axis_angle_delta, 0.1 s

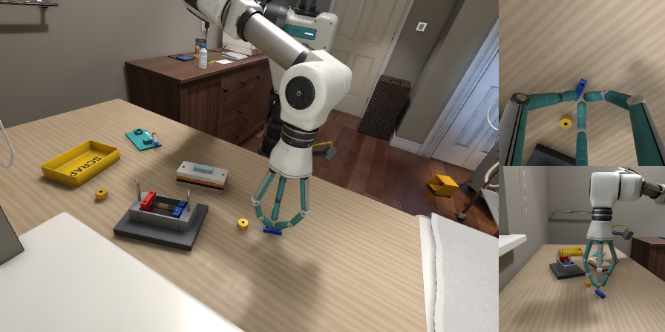R 643 137 819, 0 0 -100, 98 19 0, 10, tips 0 -16 197, 8 5 196, -8 4 197. Base. Camera 1042 172 1214, -80 -22 -55, -35 93 14

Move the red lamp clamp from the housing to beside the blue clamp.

position: 0.9 -2.9 4.9; rotation: 0.00 0.01 -1.00 11.0; gripper: 2.6; thumb: 0.0 -0.4 0.2; index: 0.9 0.5 0.3; middle: -0.9 0.5 0.2
base: 0.0 0.0 0.0
